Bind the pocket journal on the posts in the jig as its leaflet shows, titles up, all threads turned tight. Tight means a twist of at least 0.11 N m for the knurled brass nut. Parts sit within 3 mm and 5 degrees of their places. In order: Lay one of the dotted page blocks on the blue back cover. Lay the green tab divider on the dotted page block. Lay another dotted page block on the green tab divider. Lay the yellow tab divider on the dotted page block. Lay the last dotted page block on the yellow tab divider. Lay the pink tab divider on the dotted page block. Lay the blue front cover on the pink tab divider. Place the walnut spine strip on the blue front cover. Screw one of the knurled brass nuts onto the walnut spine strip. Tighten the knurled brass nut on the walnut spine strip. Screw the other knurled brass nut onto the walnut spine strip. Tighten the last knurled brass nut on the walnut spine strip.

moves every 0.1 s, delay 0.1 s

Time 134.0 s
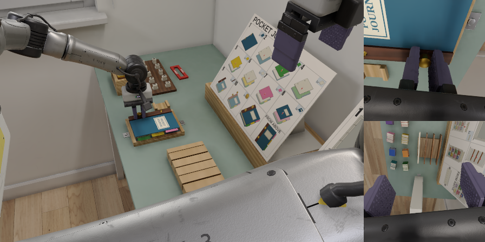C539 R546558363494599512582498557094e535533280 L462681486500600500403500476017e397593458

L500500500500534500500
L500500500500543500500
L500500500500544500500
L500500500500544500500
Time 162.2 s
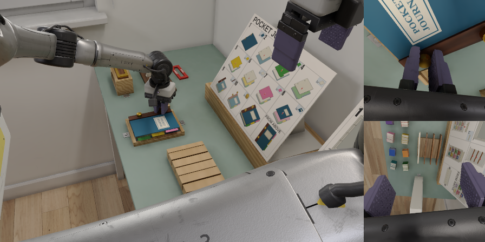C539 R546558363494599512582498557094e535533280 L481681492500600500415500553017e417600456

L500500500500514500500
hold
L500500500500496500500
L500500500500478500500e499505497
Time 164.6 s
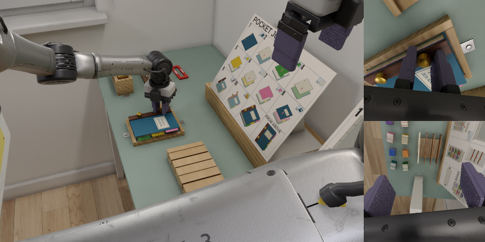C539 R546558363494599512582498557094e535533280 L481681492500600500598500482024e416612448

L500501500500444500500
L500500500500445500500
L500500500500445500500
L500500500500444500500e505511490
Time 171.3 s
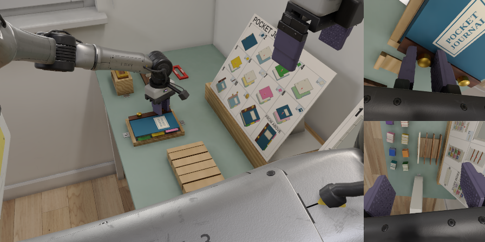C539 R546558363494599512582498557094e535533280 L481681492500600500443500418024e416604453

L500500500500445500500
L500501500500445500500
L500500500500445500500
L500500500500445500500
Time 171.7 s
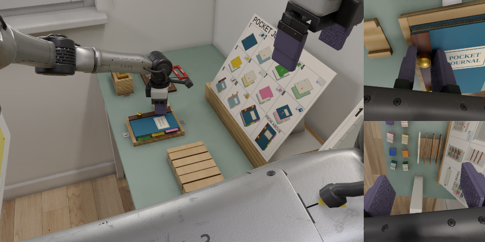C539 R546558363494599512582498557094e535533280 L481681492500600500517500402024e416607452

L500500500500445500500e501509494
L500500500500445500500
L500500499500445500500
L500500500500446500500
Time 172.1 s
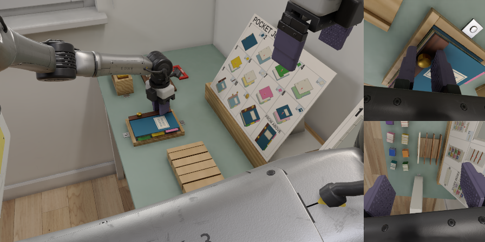C539 R546558363494599512582498557094e535533280 L481681492500600500581500442024e416610449

L500500500500445500500
L500500500500445501500e503510493
L500500500500445500500
L500501500500445500500
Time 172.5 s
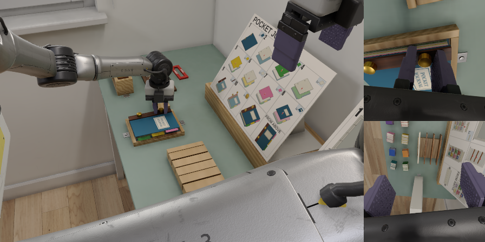C539 R546558363494599512582498557094e535533280 L481681492500600500599500515024e417613447

L500500500500445500500
L501500500500445500500
L500500500500446500500e505510490
L500500500500445500500
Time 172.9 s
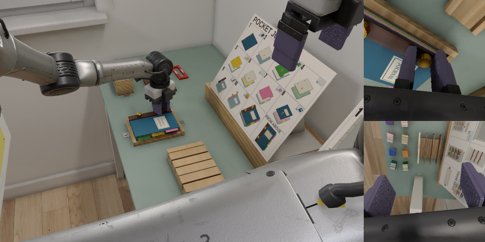C539 R546558363494599512582498557094e535533280 L481681492500600500560500580024e418617444

L500501499500448500500
L500500500500467500500
L499500500500487500500
hold
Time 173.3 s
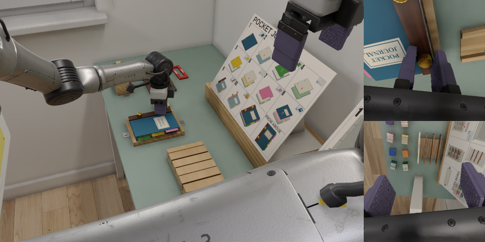C539 R546558363494599512582498557094e535533280 L481681492500600500506500600024e419619441

L500500500500500500476
hold
hold
hold
hold
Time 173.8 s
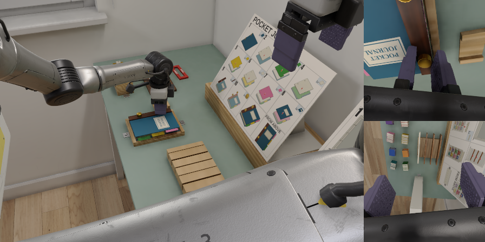C539 R546558363494599512582498557094e535533280 L481681492500600500505500600019e419619441

hold
hold
hold
L500500500500522500500
L500500500500544500500
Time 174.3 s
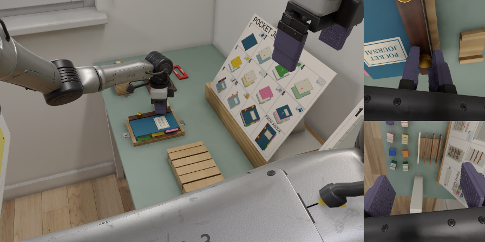C539 R546558363494599512582498557094e535533280 L481681492500600500515500599017e419619442

L500500500500555500500
L500500500500556500500e497492508
L500500500500557500500
L500500500500557500500
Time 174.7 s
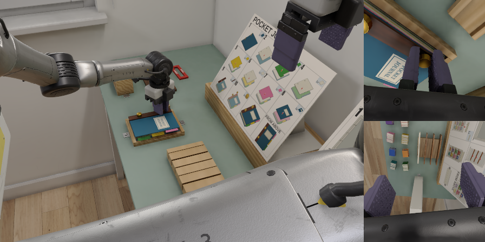C539 R546558363494599512582498557094e535533280 L481681492500600500581500559017e417615445

L500500500500556500500
L500500500500556500500
L500500500500556500500
L500500500500556500500e499494505
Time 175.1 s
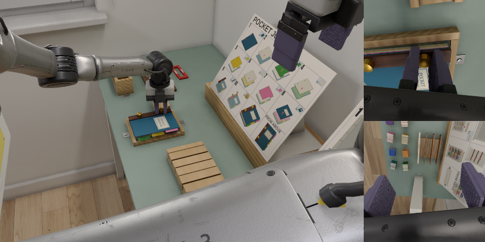C539 R546558363494599512582498557094e535533280 L481681492500600500599500484017e416611449

L500500500500556500500
L500500500500556500500
L500500500500556500500
L500500500500556500500
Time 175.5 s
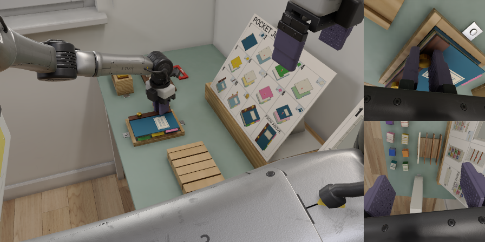C539 R546558363494599512582498557094e535533280 L481681492500600500558500419017e416608451

L499500500500557500500
L499500500500554499500
L500500500500535499500
L500500500500514500500
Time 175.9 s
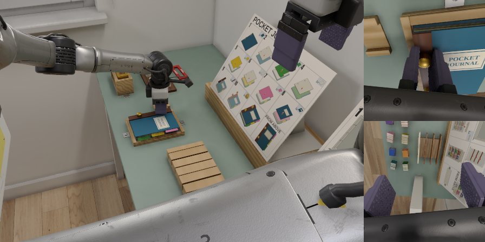C539 R546558363494599512582498557094e535533280 L481681492500600500494500400017e416605453

hold
L500500500500501500500
hold
hold
L500500500500517500500e500501499
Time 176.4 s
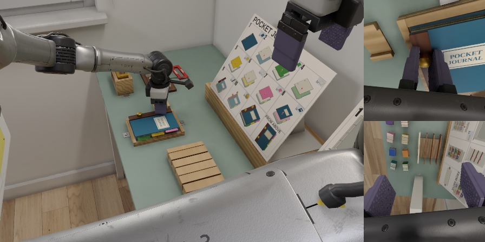C539 R546558363494599512582498557094e535533280 L481681492500600500491500400017e416605453

L500500500500534500500
L500500499500544500500
L500500499500544500500
L500500499500543500500
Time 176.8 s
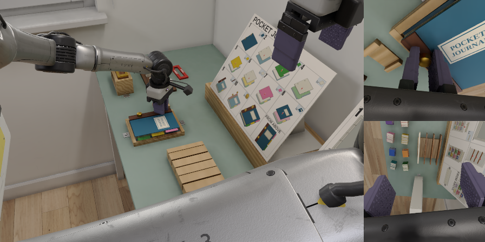C539 R546558363494599512582498557094e535533280 L481681493500600500448500414017e416605453

L500500499500541500500
L500500499500528500500
hold
hold
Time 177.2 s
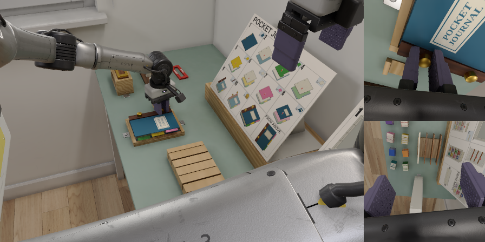C539 R546558363494599512582498557094e535533280 L481681492500600500416500446017e416603454

hold
L499500500500517500500
L499500500500534500500
L499500499500543500500
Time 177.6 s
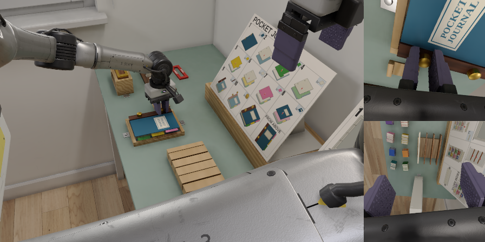C539 R546558363494599512582498557094e535533280 L481681493500600500406500467017e416602455

L499500499500544501500
L499500500500544501500e501499500
L499500500500541500500
L499500500500527500500
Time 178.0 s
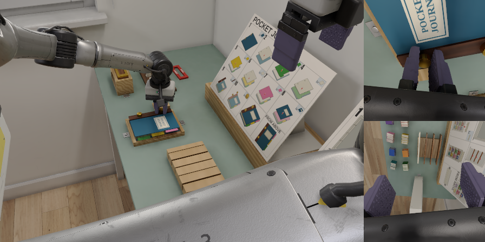C539 R546558363494599512582498557094e535533280 L481681492500600500403500525017e417601455

hold
hold
hold
L500500500500523500500
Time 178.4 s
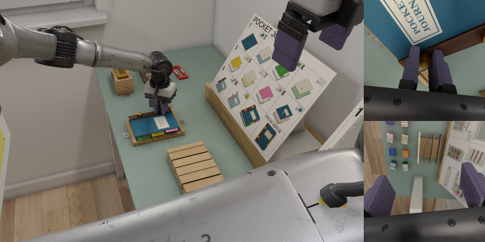C539 R546558363494599512582498557094e535533280 L481681492500600500406500535017e417601455

L500500500500542500513
L500500500500535500500
L500500500500515500500
hold
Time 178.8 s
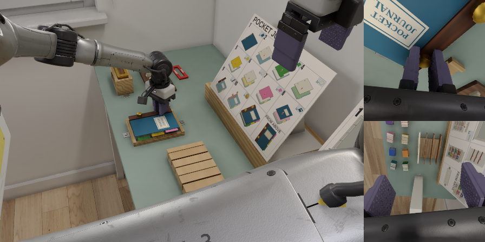C539 R546558363494599512582498557094e535533280 L481681492500600500428500569021e417600456

hold
L500500500
hold
Le499507496
Le498513492
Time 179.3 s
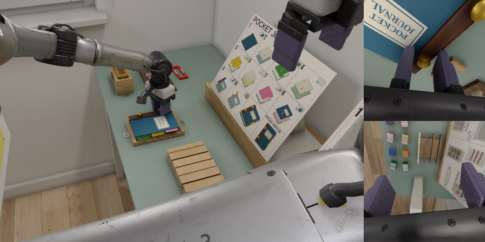C539 R546558363494599512582498557094e535533280 L481681492500600500428500570030e417601455

Le498516491
Le499516491
Le500516490
Le501516489
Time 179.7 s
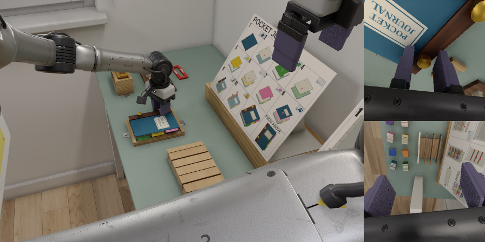C539 R546558363494599512582498557094e535533280 L481681492500600500428500570030e416607451

Le502516488
Le503516488
L500496500e501512491
L500488500e497504498
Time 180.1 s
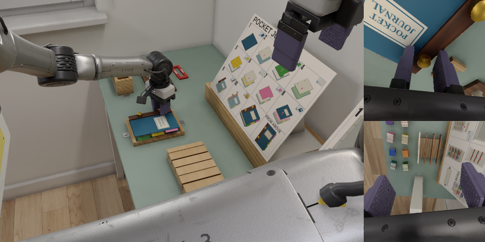C539 R546558363494599512582498557094e535533280 L481681492500600500428500569030e416613447

L495479499502500500500
L485473497506500498500
L474474493510500496500
L465479490513500495500e438485504
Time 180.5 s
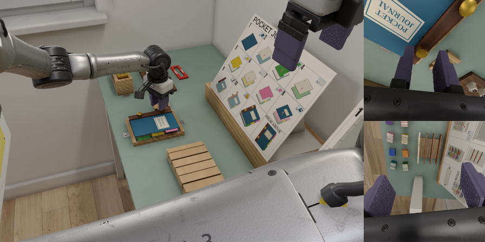C539 R546558363494599512582498557094e535533280 L477672491502600506428497569030e404610449

L460483488515500495500e436482500
L458484487516500494500e437479496
L458483487517500494500e440479491
L459484486517500493500e444489481
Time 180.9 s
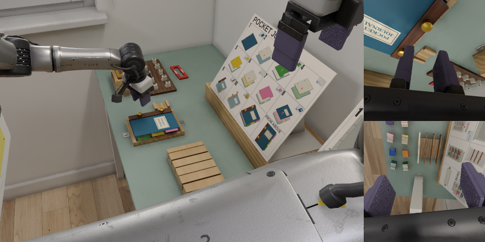C539 R546558363494599512582498557094e535533280 L461665487510596527427488568030e378602448

L460485486516500494500e447497473
L461486488515500495500e452500469
L467487491513500496500e461500471
L476490494510499496500
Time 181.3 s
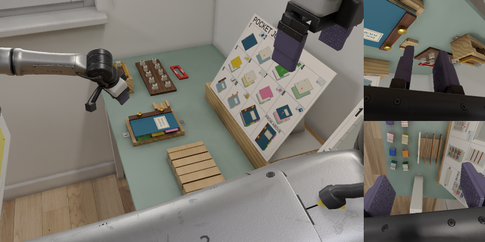C539 R546558363494599512582498557094e535533280 L446658481518586548426480565030e359601437

L485495496506499498500
L493498498
hold
L500500501500500500500
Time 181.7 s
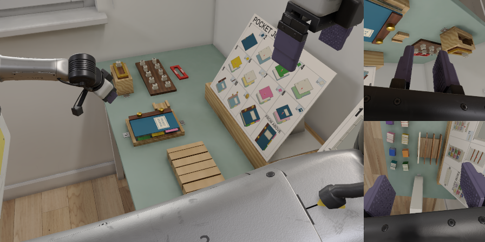C539 R546558363494599512582498557094e535533280 L440656480520582554425477562030e354601433

L500501500
hold
hold
hold
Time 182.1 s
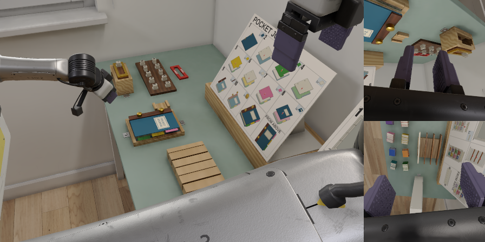C539 R546558363494599512582498557094e535533280 L440656480520582554425477562030e354601433

hold
hold
hold
hold
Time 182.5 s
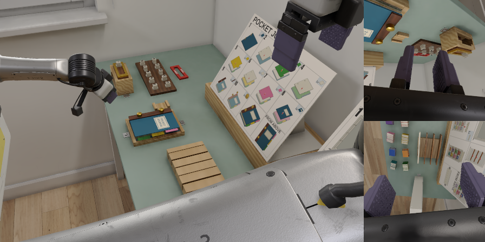C539 R546558363494599512582498557094e535533280 L440656480520582554425477562030e354601433

hold
hold
hold
hold
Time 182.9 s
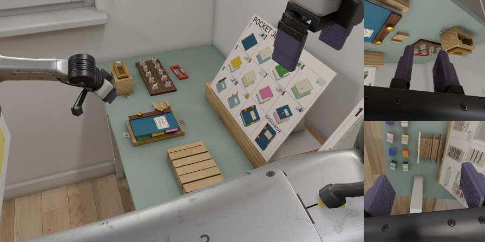C539 R546558363494599512582498557094e535533280 L440656480520582554425477562030e354601433

done
